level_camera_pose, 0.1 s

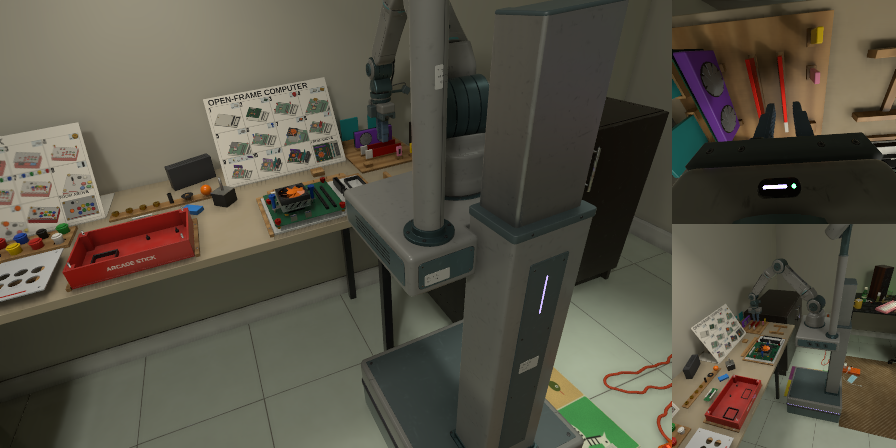R 111 466 1294, 0 100 0, 33 0 -94, 24. Base. Camera 544, -6 52 85, 99 11 0
R528616573500600500533500406024 B500500500

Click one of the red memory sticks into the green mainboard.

R528617574500600500533500406024
